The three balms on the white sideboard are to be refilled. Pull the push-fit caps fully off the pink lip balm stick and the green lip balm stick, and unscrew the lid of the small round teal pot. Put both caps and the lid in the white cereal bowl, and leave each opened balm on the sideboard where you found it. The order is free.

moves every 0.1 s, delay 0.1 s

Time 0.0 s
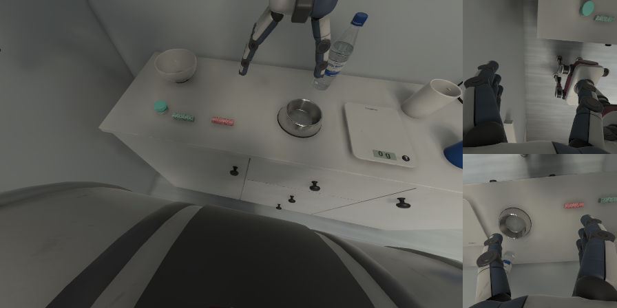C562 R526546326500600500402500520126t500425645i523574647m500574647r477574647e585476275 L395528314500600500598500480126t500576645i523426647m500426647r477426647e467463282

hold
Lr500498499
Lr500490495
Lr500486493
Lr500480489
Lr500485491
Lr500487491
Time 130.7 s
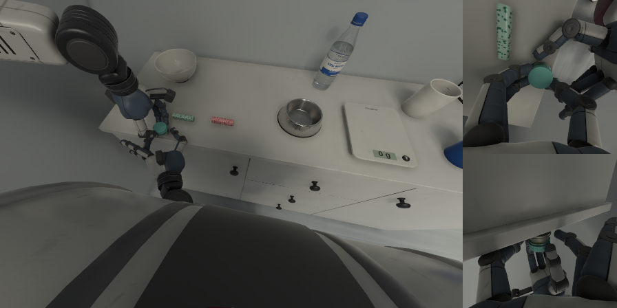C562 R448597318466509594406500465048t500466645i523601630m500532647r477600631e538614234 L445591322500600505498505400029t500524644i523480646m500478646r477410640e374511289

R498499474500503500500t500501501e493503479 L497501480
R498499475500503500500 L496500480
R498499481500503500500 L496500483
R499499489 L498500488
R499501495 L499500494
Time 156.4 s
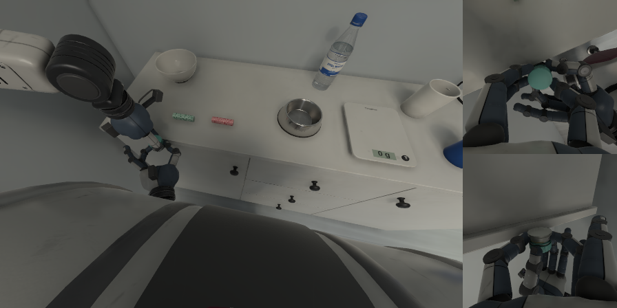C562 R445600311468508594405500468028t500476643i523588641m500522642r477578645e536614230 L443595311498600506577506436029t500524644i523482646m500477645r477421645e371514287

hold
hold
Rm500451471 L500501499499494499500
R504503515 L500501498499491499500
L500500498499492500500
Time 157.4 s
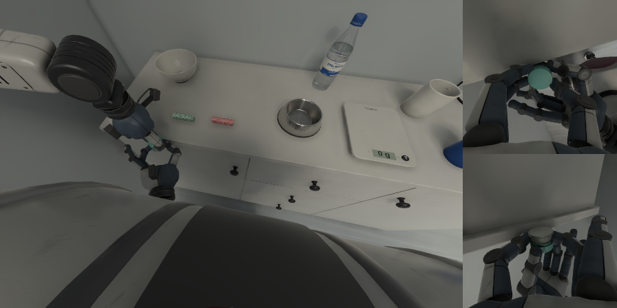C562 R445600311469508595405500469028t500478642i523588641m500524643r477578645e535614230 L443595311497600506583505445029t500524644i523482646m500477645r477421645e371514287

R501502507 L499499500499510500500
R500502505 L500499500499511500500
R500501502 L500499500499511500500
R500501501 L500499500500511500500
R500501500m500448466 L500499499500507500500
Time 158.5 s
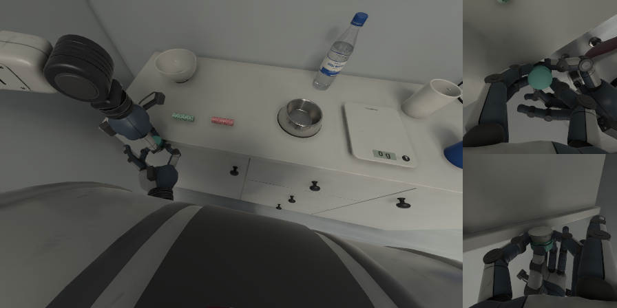C562 R445600310471509595404500471029t500478643i523587642m500524645r477578645e535614229 L442595311498600505566505425029t500524644i523481646m500477645r477421645e370514286

R500500496t500498500m500502500 L500499501500506501500
R499500496m500501499 L499499501500511501500
L499500501500513501500
Rt500499500 L499500501500513500500
L500500501500508500500
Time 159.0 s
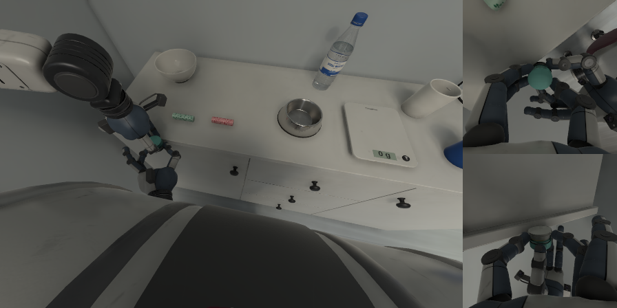C562 R445600309471509595404500471034t500475643i523587641m500527645r477578645e535614228 L442595311498600506556506417029t500524644i523481646m500477645r477421645e370514286

R500499500 L500500500500503500500
hold
Rt500499500i500504498r500506497
Rt500497501i500509494m500501501r500513493
R501500501t500496501i500511492m500502501r500514492
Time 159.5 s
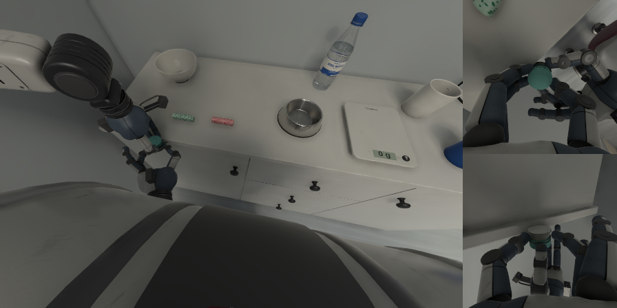C562 R445600309471509595404500471035t500474643i523588640m500527645r477579644e535614228 L442595311499600506549506413029t500524644i523481646m500477645r477421645e370514285

Rt500501502i500511491m500498501r500520487e500501497
R501500501m500496501
Rt500503501
Rt500504500i500503497m500495500
Rt500505500m500499500
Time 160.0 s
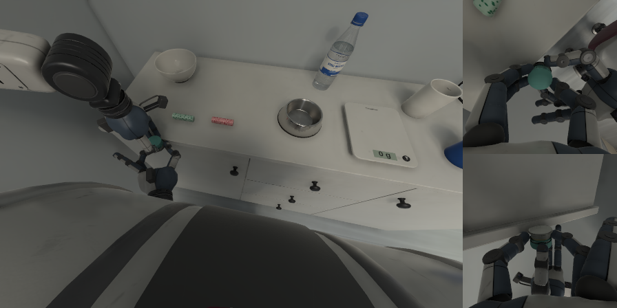C562 R445600309471509595404500471034t500474645i523600632m500526647r477602630e534614227 L442594311499600506549506413029t500524644i523481646m500477645r477421645e370514285

Rt500505500
Rt500501500m500497499
Rt500514495i500501499m500475491r500499501
Rt500527487i500499501m500455476r500496503
Rt500537478i500496503m500446462r500493506
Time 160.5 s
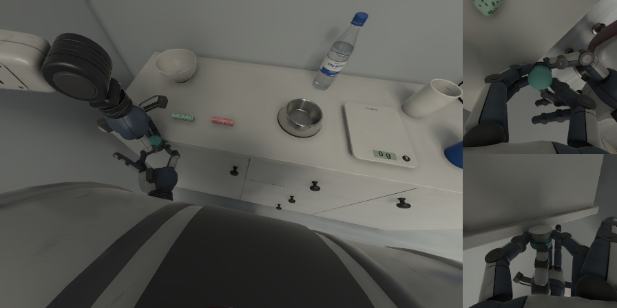C562 R445600309471509595404500471028t500477645i523599633m500523646r477601631e534614227 L442594311499600506549506413029t500524644i523481646m500477645r477421645e370514285

Rt500536479i500494505m500448463r500493505
Rt500536479i500494505m500448463r500494505
Ri500493505r500493505
Rt500535480i500496503r500493504
hold
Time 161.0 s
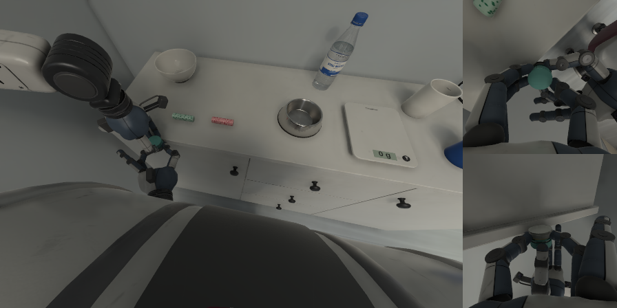C562 R445600309471509595404500471025t500479643i523591638m500522646r477593637e534614227 L442595311499600506549506413029t500524644i523481646m500477645r477421645e370514285

R500500501r500496503 L500499500500499500500
R501500504r500493504 L500499499500496500500
R502500507i500499500r500495503 L500500499500492500500
R503501509r500499500 L501500498499490500500
R503501511r500499500 L501500498499490500500
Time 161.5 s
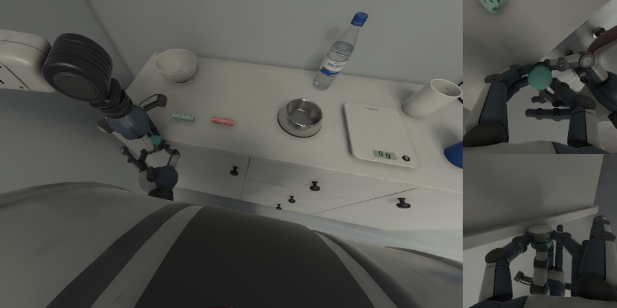C562 R445600309470509595405500470025t500480643i523588640m500523646r477582644e535614228 L442594311498600506556506417029t500524644i523481646m500477645r477421645e370514286

R504501514i500496502 L500500497500489499500e498505498
R504501516i500494503r500497501 L500500497500490499500
R504501516i500494503m500447466r500497501 L500500497499493500500
Ri500495503m500447467r500497501 L500501498
Ri500495502
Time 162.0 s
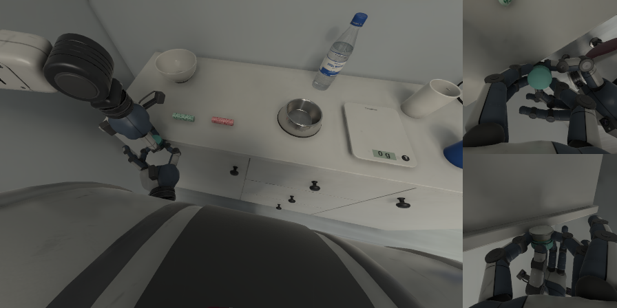C562 R445600310468509594405500468026t500480643i523582643m500524644r477579644e536614229 L442594311498600506567506426029t500523644i523481646m500476645r477421645e370515286

hold
L500501498499498500500
R504501517 L500501497499492500500
R504501519 L500501497499487499500
L500501497499489500500
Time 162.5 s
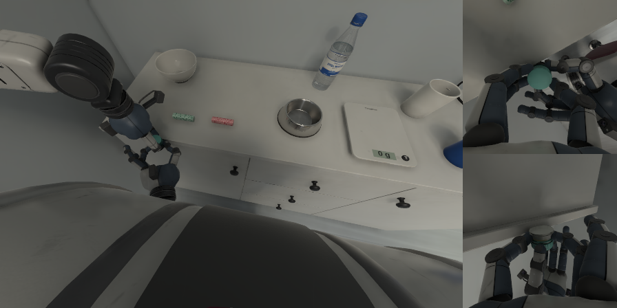C562 R445600311468509594405500468026t500480643i523578645m500524643r477578645e536615229 L442594311498600506571506430029t500523644i523481646m500476646r477421645e370515287

hold
R505502518
hold
L500501497499497500500
L500501497499494499500
L500501497498491499500i500530485
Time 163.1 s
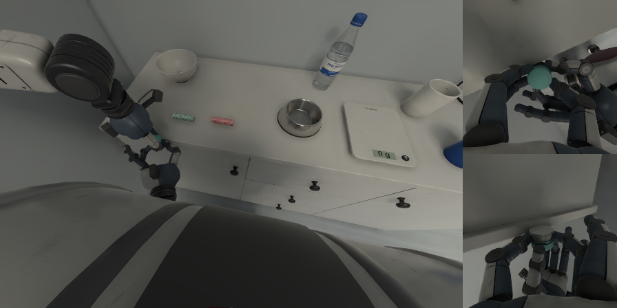C562 R445600311467509594406500467026t500480643i523578645m500524642r477578645e537615230 L443594311498600507575506434029t500523644i523481646m500476646r477421645e371514287

L500501497498493500500
Rm500447470
R504502518 L500501498499497500500
hold
hold
R504502518 L500501497499494500500
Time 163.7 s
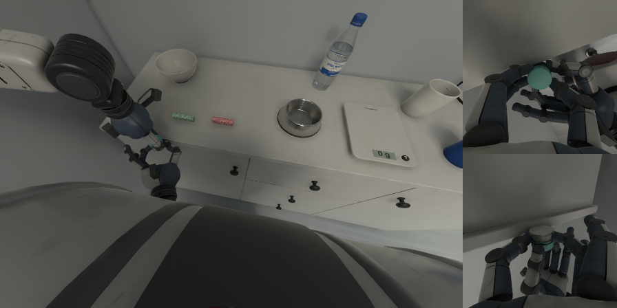C562 R445600311467509594406500467026t500480643i523578645m500524642r477578645e537615230 L443594311498600506579506439029t500523644i523481646m500476646r477421645e371514287

L500501497499491500500
L500501498499492500500
hold
Rt500532482m500444467
L499500498
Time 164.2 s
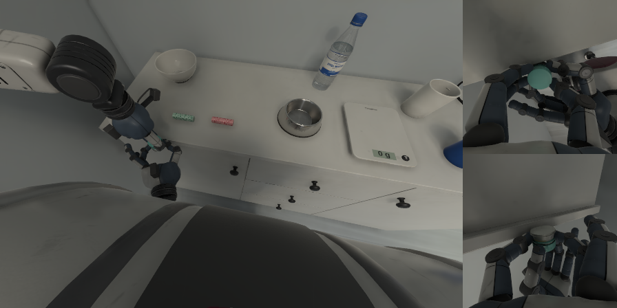C562 R446600312468509594405500468027t500482642i523578645m500527644r477578645e536614230 L443595311497600506583506444029t500523644i523481646m500476646r477421645e371514287

hold
R501502512 L499500499
R501502509 L499500499499497500500
R500501507 L500500499499496500500
R500501505 L500500500499496500500
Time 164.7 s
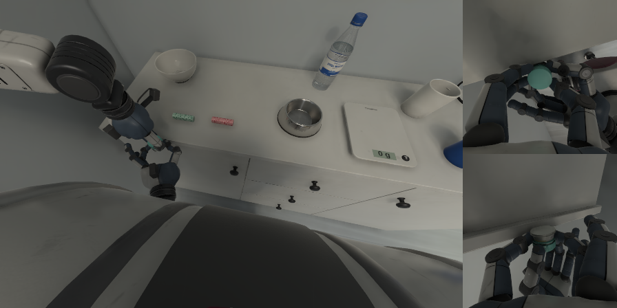C562 R446600312469508595405500469027t500482642i523578645m500527644r477578645e536614230 L443595311498600506583506445029t500523644i523481646m500476646r477421645e371514287

hold
R501501505
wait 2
Lt500470486i500526488m500529487
Lt500474489i500523490m500526489
Lt500476491i500521491m500525490
Lt500478492i500520492m500523491
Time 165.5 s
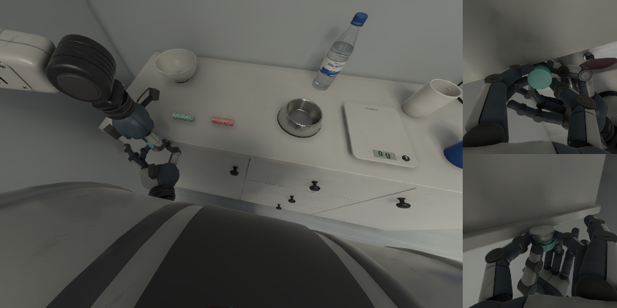C562 R445599311469509595405500469027t500481643i523578645m500526644r477578645e536614229 L443595311497600506584505446030t500523644i523481646m500476646r477421645e371514287

Lt500479493i500519493m500522492
Li500518493m500521492
Lt500480493i500517494
Li500516494m500520493
Lt500482494i500515495m500519494
Lt500484495i500513495m500517494
Lt500486496i500512496m500516495
Lt500487496i500511496m500515495
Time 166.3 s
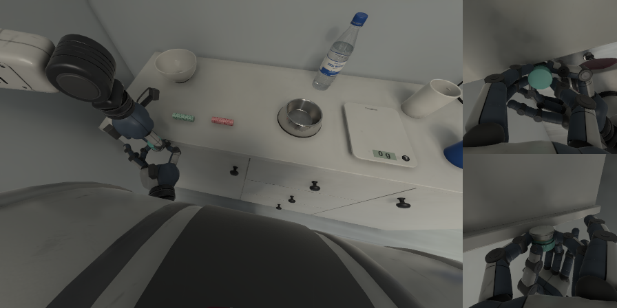C562 R445600311469508595405500469027t500481643i523578645m500526644r477578645e536614229 L443595311497600506584505447031t500525645i523481646m500476646r477421645e371514287

Lt500488496
Li500510497m500514496
Lt500488497
Lt500489497i500509497m500513496
hold
Lt500490497i500508497
L500501499t500491497m500512496
Lt500491498i500507498m500511497
Lt500492498m500510497
Li500506499
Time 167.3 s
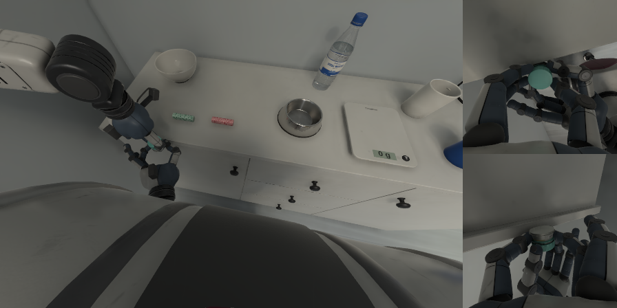C562 R445600311470508595405500469027t500481643i523578645m500526644r477578645e535614229 L443595311497600506584505447032t500525645i523481646m500476646r477421645e371514287

Lt500493498i500505499m500509498
hold
hold
L500501499499493500500
L501501499499488499500
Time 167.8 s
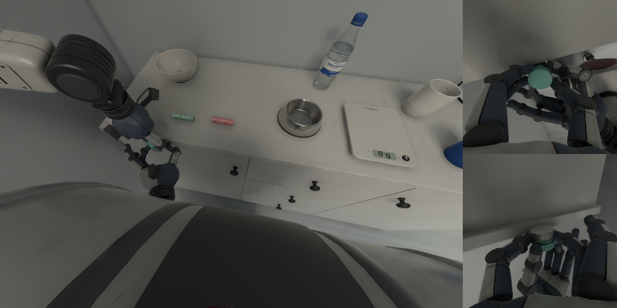C562 R445600311470508595405501470027t500481643i523578645m500526644r477578645e535614229 L443595311497600506585505448032t500525645i523481646m500475646r477421645e371514287

L500501499500490499500
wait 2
Lt500489497i500506498m500513496r500499499
Lt500477491i500516494m500522492r500496498
Lt500464482i500526489m500532486
Lt500462480i500527488m500533485r500499499
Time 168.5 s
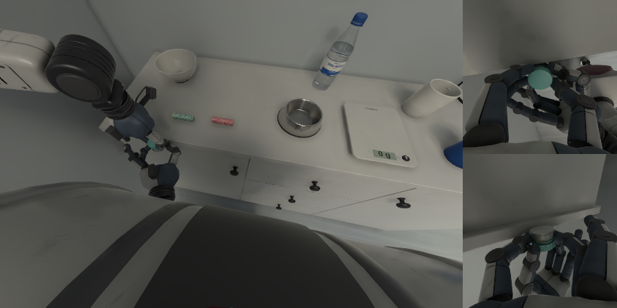C562 R445600311469508595405501469027t500481643i523578645m500526644r477578645e535614229 L443595311498600506590505456032t500525645i523482646m500476646r477420644e371514287

L500500499i500527487r500502501
Lr500503501
Rt500534481m500445467 Lt500464481r500503501
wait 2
R501501503t500530485i500499501m500450474r500498501
R500501501t500525489i500498501m500457481
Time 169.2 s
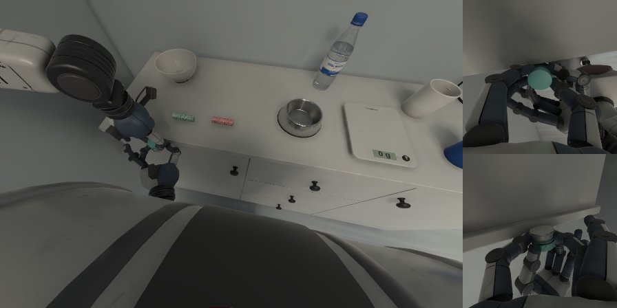C562 R445600311469509595405501469027t500481643i523578645m500526644r477578645e535614229 L443595311498600506590505456031t500524644i523483646m500476646r477422645e371514287

Rt500520492m500465488r500497501
Rt500516494m500472492r500499501
Rt500514495m500475494
Rt500513495i500501500m500478495r500501500
Rt500512496m500479496
Rt500511496m500481496r500501499
Li500527488m500534484
Rt500510497m500482496 L500500499499499500500
hold
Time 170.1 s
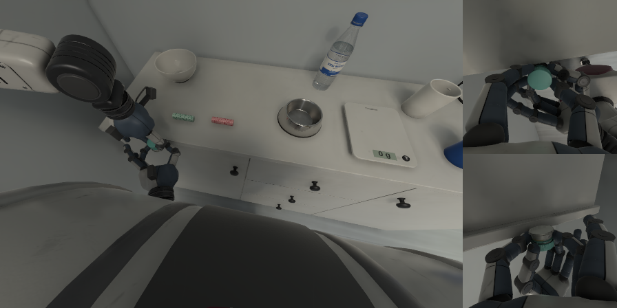C562 R445600310470509595405500470029t500479644i523577646m500526646r477577645e535614229 L443595311498600506590505456031t500524644i523482646m500476646r477422645e371514287

hold
Ri500500499m500483497 L500500499500493500500
L501500499500488500500
Rt500510497 L501500499500491500500
Ri500501500
